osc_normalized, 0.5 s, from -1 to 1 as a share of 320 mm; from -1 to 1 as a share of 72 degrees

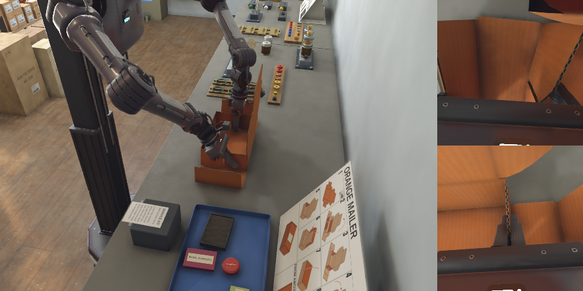R 514 -127 33, 66 1 -75, 2 -100 0, 3. L 476 162 15, 0 -5 -100, 1 -100 5, 110. Base. Camera 656 -1054 851, -17 77 -62, 98 22 1

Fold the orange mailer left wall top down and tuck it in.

[0.001, 0.002, 0.000, 0.000, 0.000, 0.000, 0.93, 0.001, -0.017, 0.047, -0.005, 0.001, 0.002, -0.99, 0.001, 0.000, 0.001]
